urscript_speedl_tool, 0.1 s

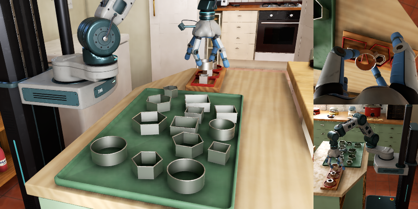R 187 280 1140, 0 100 0, 74 0 67, 54, tips 0 -36 157, 98 0 156, 0 37 157, -101 0 155. Base. Camera 383, -1 38 93, 100 3 0

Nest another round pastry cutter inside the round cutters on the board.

speedl(in_tool([0.118, 0.219, 0.000, 0.00, 0.00, 0.00]), a=5)
rq_move(192)
set_thumb([0.000, 0.000, 0.000])
set_index([0.000, 0.000, 0.000])
set_middle([0.000, 0.000, 0.000])
set_ring([0.000, 0.000, 0.000])
set_base([0.000, 0.000, 0.00])
